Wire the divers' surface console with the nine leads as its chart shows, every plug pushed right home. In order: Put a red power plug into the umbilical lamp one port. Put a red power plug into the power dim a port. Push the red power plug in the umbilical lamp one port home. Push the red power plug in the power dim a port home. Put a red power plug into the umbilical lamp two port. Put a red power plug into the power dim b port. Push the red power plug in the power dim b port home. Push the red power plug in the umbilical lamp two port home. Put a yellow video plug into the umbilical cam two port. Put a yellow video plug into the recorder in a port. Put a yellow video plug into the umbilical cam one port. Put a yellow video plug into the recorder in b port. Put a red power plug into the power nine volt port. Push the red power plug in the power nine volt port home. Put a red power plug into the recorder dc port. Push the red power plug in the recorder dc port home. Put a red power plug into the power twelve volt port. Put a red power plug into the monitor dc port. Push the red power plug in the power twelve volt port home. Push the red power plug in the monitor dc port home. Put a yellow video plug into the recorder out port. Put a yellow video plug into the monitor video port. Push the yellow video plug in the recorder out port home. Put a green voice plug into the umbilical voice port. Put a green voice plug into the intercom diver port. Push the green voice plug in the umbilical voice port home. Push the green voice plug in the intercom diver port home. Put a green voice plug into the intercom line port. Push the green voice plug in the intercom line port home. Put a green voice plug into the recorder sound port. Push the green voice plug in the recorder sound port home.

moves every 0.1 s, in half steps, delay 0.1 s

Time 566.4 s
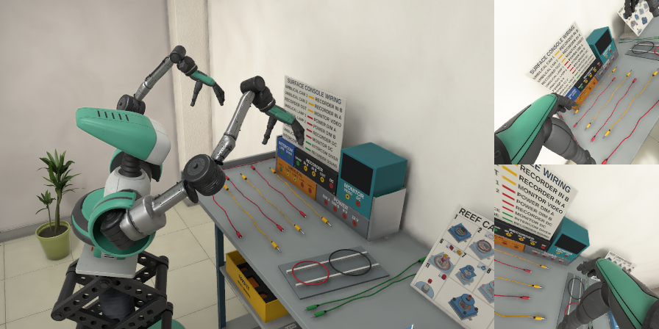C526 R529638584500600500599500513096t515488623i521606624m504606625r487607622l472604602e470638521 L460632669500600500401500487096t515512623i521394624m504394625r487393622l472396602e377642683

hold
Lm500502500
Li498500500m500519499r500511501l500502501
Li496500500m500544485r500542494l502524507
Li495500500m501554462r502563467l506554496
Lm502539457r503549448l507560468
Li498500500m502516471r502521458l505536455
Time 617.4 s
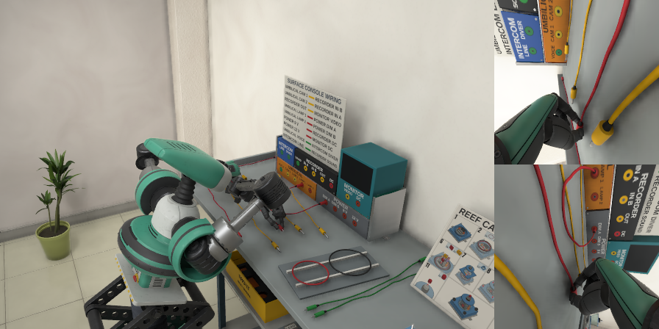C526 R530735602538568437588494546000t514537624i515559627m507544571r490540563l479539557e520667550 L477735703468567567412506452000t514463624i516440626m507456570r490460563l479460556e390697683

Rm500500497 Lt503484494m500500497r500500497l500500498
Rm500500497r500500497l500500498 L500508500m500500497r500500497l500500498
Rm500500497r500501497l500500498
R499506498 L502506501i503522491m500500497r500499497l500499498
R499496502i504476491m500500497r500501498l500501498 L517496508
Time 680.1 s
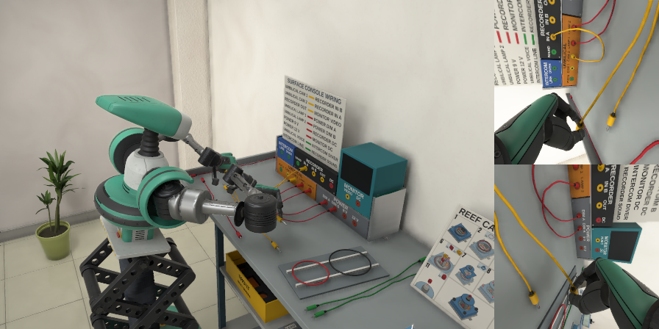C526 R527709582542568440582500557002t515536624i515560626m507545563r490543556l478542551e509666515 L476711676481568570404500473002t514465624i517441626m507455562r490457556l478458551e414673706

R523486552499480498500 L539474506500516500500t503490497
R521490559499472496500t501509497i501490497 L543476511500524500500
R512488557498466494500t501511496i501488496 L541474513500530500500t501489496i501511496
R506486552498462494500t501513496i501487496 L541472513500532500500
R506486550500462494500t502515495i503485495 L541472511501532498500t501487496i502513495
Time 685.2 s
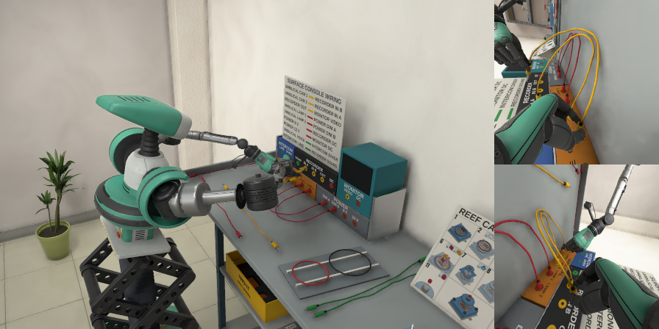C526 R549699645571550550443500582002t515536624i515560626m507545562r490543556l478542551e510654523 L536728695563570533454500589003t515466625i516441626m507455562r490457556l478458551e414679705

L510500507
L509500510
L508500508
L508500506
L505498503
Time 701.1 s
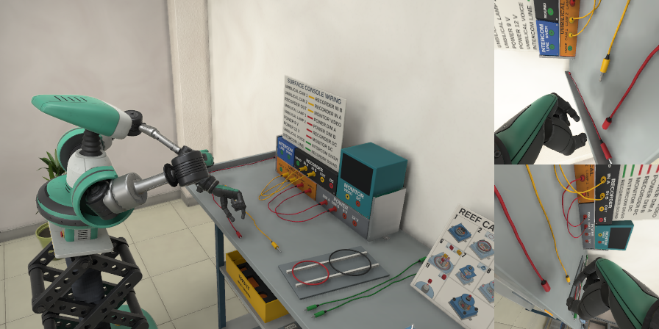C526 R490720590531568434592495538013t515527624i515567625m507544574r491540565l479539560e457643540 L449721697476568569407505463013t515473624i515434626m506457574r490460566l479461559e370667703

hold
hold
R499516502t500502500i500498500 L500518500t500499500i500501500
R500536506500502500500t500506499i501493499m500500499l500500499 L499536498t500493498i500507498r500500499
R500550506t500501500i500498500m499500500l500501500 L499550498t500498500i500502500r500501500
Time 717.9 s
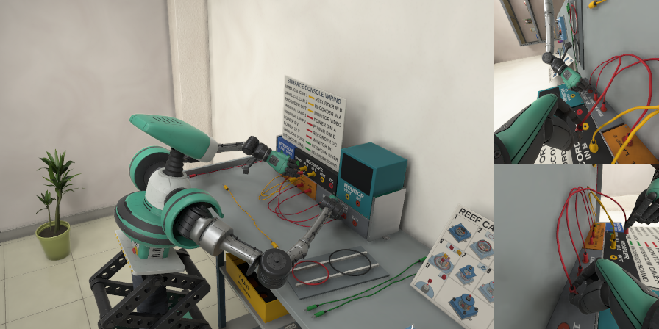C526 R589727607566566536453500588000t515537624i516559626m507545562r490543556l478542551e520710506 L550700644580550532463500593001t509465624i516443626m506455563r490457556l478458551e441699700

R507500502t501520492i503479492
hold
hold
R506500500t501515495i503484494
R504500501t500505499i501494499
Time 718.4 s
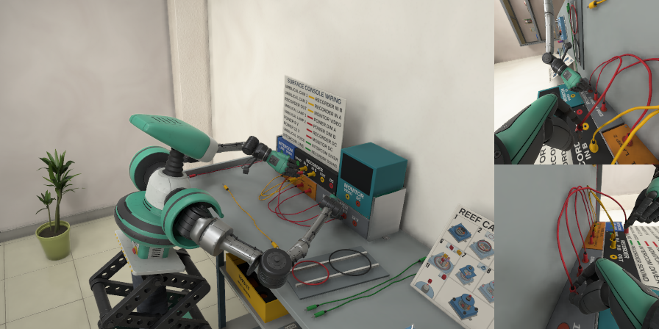C526 R589727607566566535453500588000t514537624i516559626m507545562r490543556l478542551e520710507 L550700644580550532463500593001t509465624i516443626m506455563r490457556l478458551e441699700

R502500499t500499500i500501500
Rt500499500
R502500499t500498499i500501499
R498498501t500498500i499502500
R491498496499500502500t500494500i499506500m500500502r500499501l500499501
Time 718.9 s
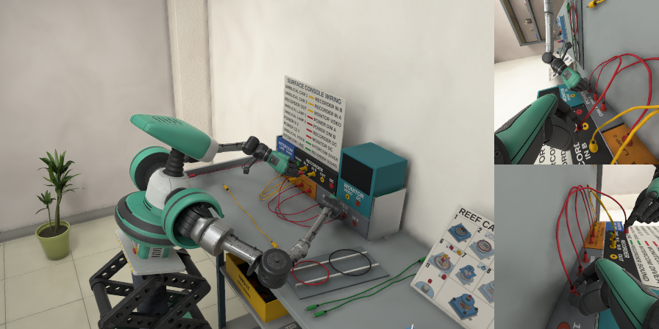C526 R590727607566566535453500588004t514534624i515562626m507545562r490543556l478542551e520710506 L551701644580550532463500593001t509465624i516443626m506455563r490457556l478458551e441699700

R486500494496500507500i499505499r500500503l500500503
R486500494496500507500i500502499m500499507r500499504l501498505
R486500496496500507500i500499499m500497506r500499503l501499503
R491500496t501500500m500499506r500497504l501498503
Rm499500505r500498504l501499503
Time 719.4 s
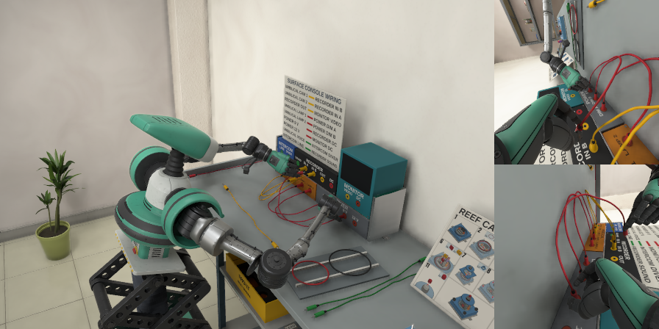C526 R586727606563570533453500588010t514529624i515565625m507543570r490541561l479540556e520709505 L551700644580550532463500593001t509465624i516443626m506455563r490457556l478458551e441699700

Ri500499500r500498503
Rr500500502l500500502
Rm500500501r500500502
Rl500500501
Rt500502500i500498500
Rt500504500i501495500
Rt500504500
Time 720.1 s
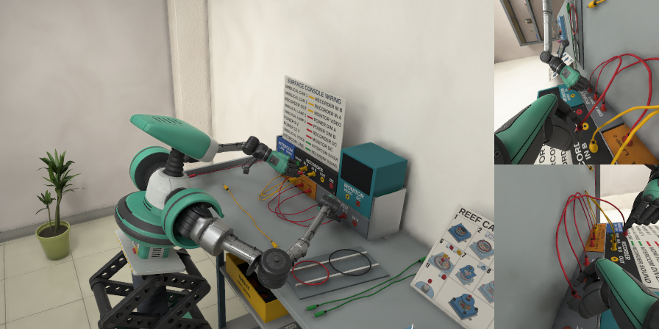C526 R586727606563571533453500588007t515531624i515563625m506543574r490540566l479539559e520709505 L551700644580550532463500593001t509465624i516443626m506455563r490457556l478458551e441699700

Rt500504500i500495500
Rt500504500i500495500
Rt500504500i500495500
Rt500504500i501495500
Rt500504500i501495500
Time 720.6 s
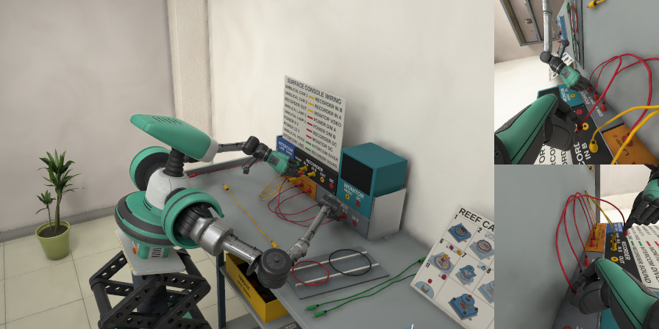C526 R586727606563571533453500588000t515536624i516556626m506543574r490540566l479539559e520709505 L551700644580550532463500593001t509465624i516443626m506455563r490457556l478458551e441699700

Rt500502499i501497499
Rt500506498i501493497m500500499r500501499l500500499
Rt501511496i502489495m500500497r500500497l501500497
Rt501512496i502488495
Rm500500497r500500497l501501497
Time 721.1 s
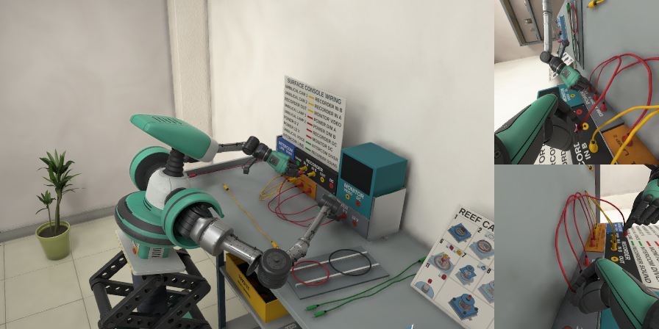C526 R586727606563571533453500588000t515538624i517554625m506543571r490540563l479539557e520709505 L551700644580550532463500593001t509465624i516443626m506455563r490457556l478458551e441699700

R504498501m500500497r500500497
R510498506m500500497r500500497l500500498
R514498506m500500497r500500497l500500498
R519498507500500500500
R521500509i501489496m500500497r500501498l500501498
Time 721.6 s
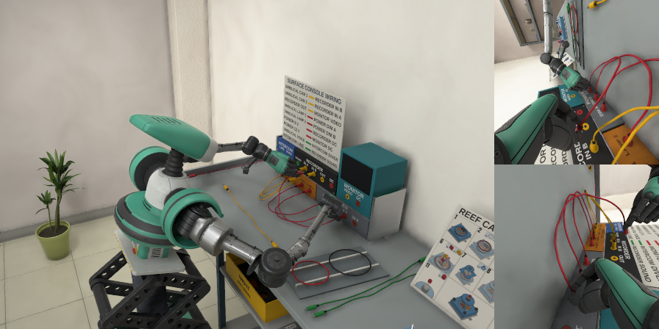C526 R588727606562571533453500588000t517537624i517554625m506543567r490540559l479540554e521709507 L550700644581550532463500593001t509465624i516443626m506455563r490457556l478458551e441699700

R521502509
hold
Rm500501498r499501498l500501499
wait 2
R515500502t498509497i501491497r500501500
R511500503t498502499i500499499m500501503r500500503l500500502
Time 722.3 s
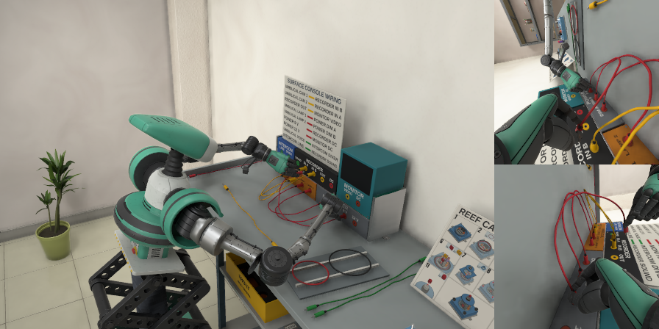C526 R588727607561572533452500588000t518538624i517554625m506544563r490541556l478541551e522709508 L550700644581550532463500593001t509465624i516443626m506455563r490457556l478458551e441699700

R507500502t497493500i498508500m500499505r500499508l501497505
R504500501t497490500i498512500m500499509l500498504
R502500499t497490500i498512500
R496498499i499507500m500500505r500500502l500500502 L502498499
R486478494t500498500i500502500r500500502 L503498489
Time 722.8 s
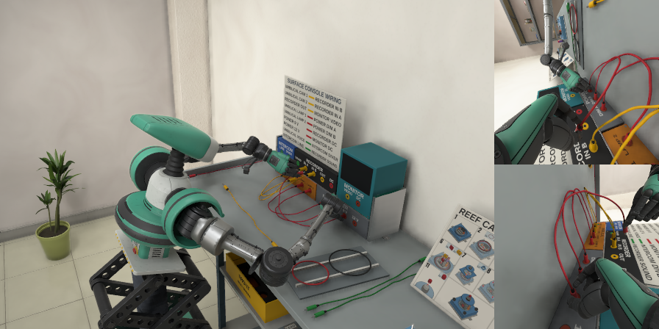C526 R589727607562571533453500588012t515527624i515566625m506544573r490540564l478539556e521709508 L551701645580550532463500593001t509465624i516443626m506455563r490457556l478458551e441699700

R476460488l501500502e494478479 L510498476499496502500
R463442479500498500500t500501500l501500502 L519500464498492507500
R452430470502496499500 L524500452496492509500
R452424455502494499500 L528502444494490510500
R461424442499494498500 L531500441494490510500
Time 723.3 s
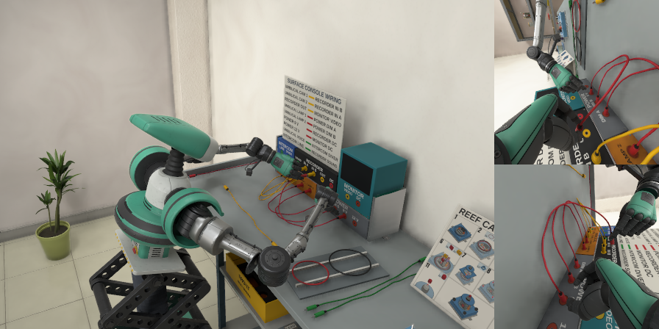C526 R579714602562570535451500587013t515527624i515567625m506544574r490540566l479539559e518703499 L555701636576555534459500591001t509465624i516443626m506455563r490457556l478458551e451698693

R480430429499494498500 L533500439494490510500
R494436419502494499500 L533502441494488510500
R501440415502494501500 L537510454494488510500t503487496i502513496
R505442415500494500500 L542518473495488512500t503488497i502512496
R516452423500492500500 L541522497494490510500t503490497i501511496
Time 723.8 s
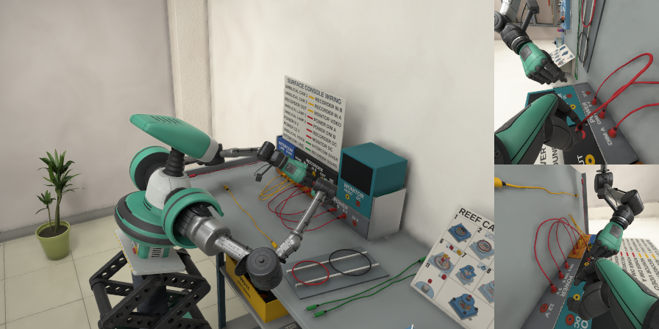C526 R575696582561569538447500585013t515527624i515567625m506544574r490540566l479539559e510695488 L564703622566564539449500586001t508465624i516443626m506455563r490457556l478458551e465695679

R524466437502492499500 L537522512493494506500t503489497i502512496e514496482
R536494471 L530516517497496503500i502511496
R543516506499496498500 L525508516
R541522522 L520504513
R532512518 L517504510i501510497
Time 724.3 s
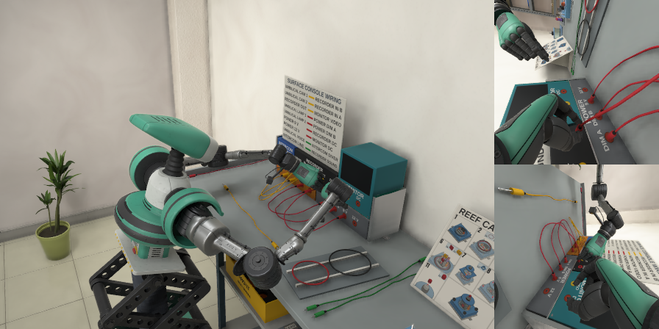C526 R584693574559568542442500582013t515527624i515567625m506544574r490540566l479539559e514697492 L572707625561568540445499584001t508465624i517444626m506455563r490457556l478458551e467694676

R517502510e512498513 L509500504
hold
hold
hold
hold
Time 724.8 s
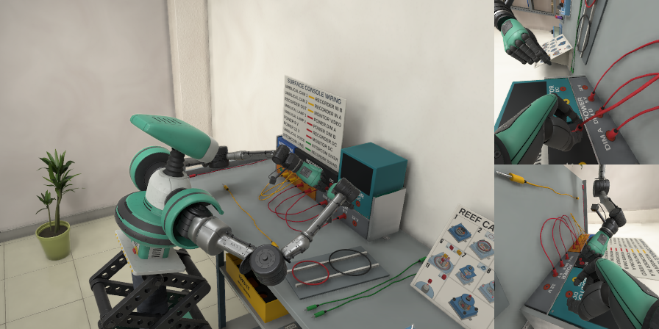C526 R587694575560568542442500582013t515527624i515567625m506544574r490540566l479539559e515697494 L574708626561568540445500584001t508465624i517443626m506455563r490457556l478458551e468695675

L502498499501494498500
L504494499503486495500
L504492499502484493500
L504492499502486493500
hold
